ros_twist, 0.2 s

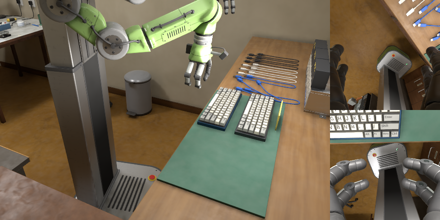R 370 -53 956, -5 1 -100, -24 -97 0, 53, tips 18 -34 134, 18 34 134, -18 34 134, -18 -34 134. L 424 476 1116, 0 0 -100, 56 -83 0, 126, tips 18 74 147, 18 -74 147, -18 -74 147, -18 74 147. Base. Camera 429 -938 1378, -17 84 -52, 98 20 0

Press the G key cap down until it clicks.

finished: true
